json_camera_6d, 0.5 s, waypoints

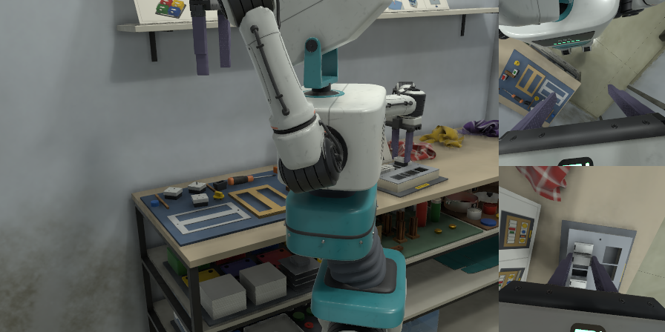R 580 -32 1852, 4 95 31, 58 23 -78, 46. L -77 -224 1081, 4 95 31, -30 30 -90, 128. Base. Camera 634, -4 -95 -31
{"right": {"position": [0.580, -0.032, 1.852], "rotation": [0.816, -0.208, 0.540, 0.577, 0.231, -0.784], "gripper": 0.046}, "left": {"position": [-0.077, -0.224, 1.081], "rotation": [0.954, 0.060, -0.294, -0.298, 0.305, -0.905], "gripper": 0.128}, "base": [0.000, 0.000, 0.000]}

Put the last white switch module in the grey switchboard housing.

{"right": {"position": [0.581, -0.025, 1.855], "rotation": [0.816, -0.208, 0.539, 0.577, 0.231, -0.783], "gripper": 0.036}, "left": {"position": [-0.077, -0.224, 1.081], "rotation": [0.954, 0.060, -0.294, -0.298, 0.305, -0.905], "gripper": 0.128}, "base": [0.000, 0.000, 0.000]}
